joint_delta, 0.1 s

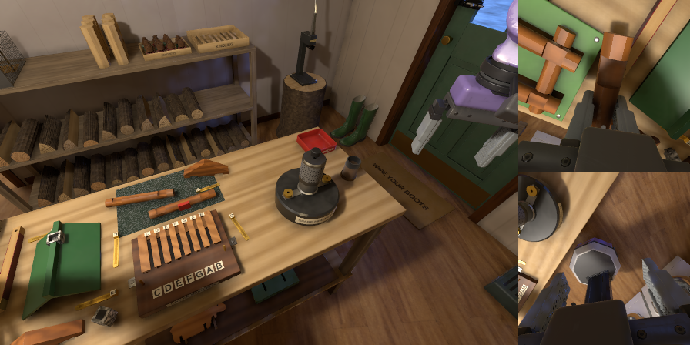R joints 169 20 8 93 8 -95 50, 481 -300 1208, 0 0 -100, -22 -97 0, 94. L joints 157 28 -71 108 33 -47 -28, 189 642 961, 0 -1 -100, 75 -66 1, 27. Torso joints 772. Base. Camera 130 8 1489, 68 7 -73, 10 -100 0

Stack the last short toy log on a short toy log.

R500500500500500499500500 L494551431436546460318491 B500500500
